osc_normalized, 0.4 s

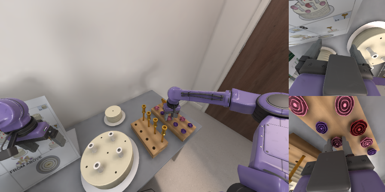R 503 -270 58, 0 0 -100, -9 -100 0, 33. L 400 339 172, 0 0 -100, 0 -100 0, 94. Base. Camera 134 -18 591, 76 -17 -63, -21 -98 0

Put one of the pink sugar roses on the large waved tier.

[0.000, 0.002, 0.054, 0.000, 0.000, 0.000, 0.33, 0.000, 0.000, 0.000, 0.000, 0.000, 0.000, -1.00, 0.000, 0.000, 0.000]
